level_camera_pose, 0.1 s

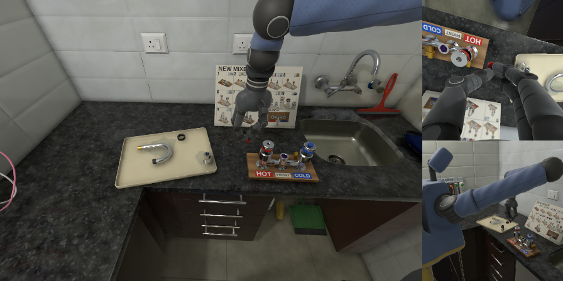R 124 427 477, -2 100 0, -99 -2 -14, 0, tips 0 -10 176, 15 8 179, -15 6 177. Base. Head -6 44. Camera 618, 0 70 72, 100 0 0
R531607369498600500401498486000t500500500i500500500m500500500 B500500500 E500500

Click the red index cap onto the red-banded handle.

R545603369500600500400500499000t500504498i500495498 E501500
